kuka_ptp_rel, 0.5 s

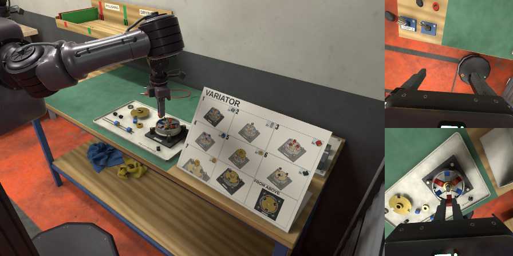R joints 112 51 -122 104 -73 10 -3, 471 -266 121, -1 0 -100, -59 -81 1, 14. L joints 8 129 -9 114 -74 36 113, 360 453 280, 0 0 -100, 0 -100 0, 110. Torso joints 717. Base. Camera -254 -843 661, 71 43 -56, 52 -86 0

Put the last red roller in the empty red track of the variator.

R: PTP_REL {A1 -4.88, A2 -0.65, A3 -1.00, A4 -1.73, A5 3.96, A6 -3.26, A7 -0.16}
R: GRIP(0.0)
